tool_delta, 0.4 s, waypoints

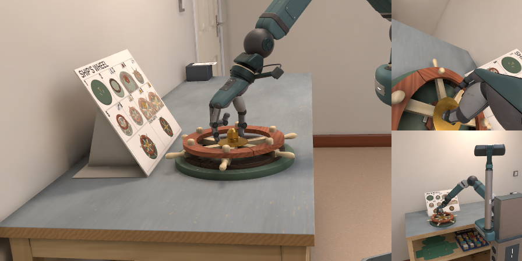R 55 342 1255, 0 100 0, -88 0 -47, 34, tips 16 11 125, 15 78 126, 7 43 74. Base. Camera 417, -2 25 97, 100 7 0

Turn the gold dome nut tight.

R494520500500500503492t498509499i500500500m500500500 B500500500
